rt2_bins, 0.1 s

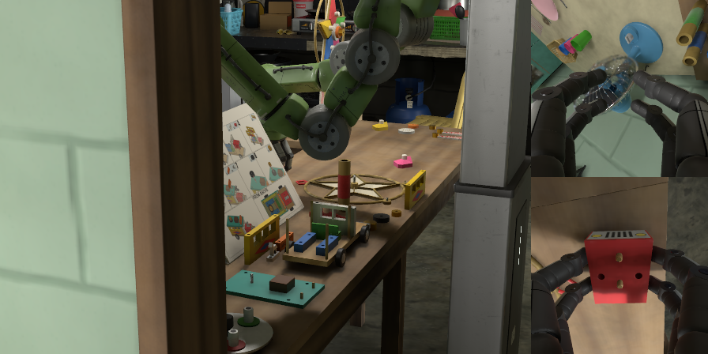R 556 -374 37, 0 0 -100, 99 -14 0, 54, tips 18 -35 146, 18 35 146, -18 35 146, -18 -34 146. L 575 337 320, 68 20 -71, -68 54 -49, 27, tips 18 21 146, 18 -22 147, -18 -22 147, -18 21 147. Base. Camera -391 1752 677, 40 -88 -27, -91 -41 -1

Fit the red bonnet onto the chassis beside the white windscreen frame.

0 128 128 135 128 128 128 176 128 128 128 128 128 128 128 128 128 128 128 128 128 128 128 128 128 128 202 128 128 128 128 128 128 128 128 128 128 128 128 128 128 128
